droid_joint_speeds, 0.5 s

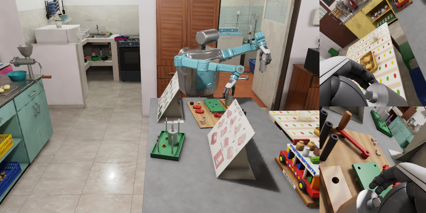R joints 105 -4 -100 66 78 -113 144, 541 -44 99, 0 0 -100, 20 -98 0, 72, tips 15 4 125, 24 90 126, 6 90 125. L joints 138 66 -95 107 90 -87 40, 491 329 321, -1 0 -100, -100 1 1, 47, tips 15 -15 125, 24 -78 125, 6 -78 125. Torso joints 264. Base. Camera 2007 -1343 854, -83 39 -41, 43 90 -1

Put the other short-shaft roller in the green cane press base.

[0.00, 0.00, 0.00, 0.00, 0.00, 0.00, 0.00, 0.34, 0.000, 0.009, 0.000, 0.000, -0.011, 0.000, 0.000, -0.014, 0.000, 0.00, 0.00, 0.00, 0.00, 0.00, 0.00, 0.00, 0.66, 0.000, 0.000, 0.000, 0.000, 0.000, 0.000, 0.000, 0.000, 0.000, 0.000, 0.000, 0.000, 0.000]
